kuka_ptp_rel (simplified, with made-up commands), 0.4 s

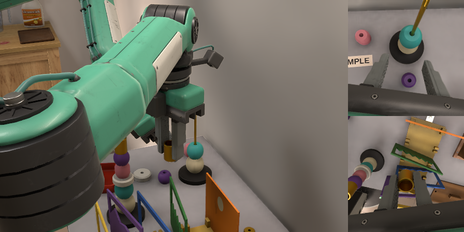R joints 102 53 -95 113 -82 92 -150, 529 -254 198, -1 0 -100, 49 -87 0, 23. L joints 105 7 -121 106 57 -60 -77, 591 -54 77, 57 -10 -81, -18 -98 0, 54. Torso joints 489. Camera 344 -905 590, 25 86 -44, 96 -29 -2

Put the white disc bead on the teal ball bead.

R: PTP_REL {A1 -0.08, A2 0.00, A3 -0.04, A4 -0.03, A5 -0.06, A6 -0.07, A7 -0.04}
R: GRIP(0.5)
L: PTP_REL {A1 -0.09, A2 1.16, A3 -0.27, A4 10.93, A5 -4.68, A6 -5.75, A7 9.06}
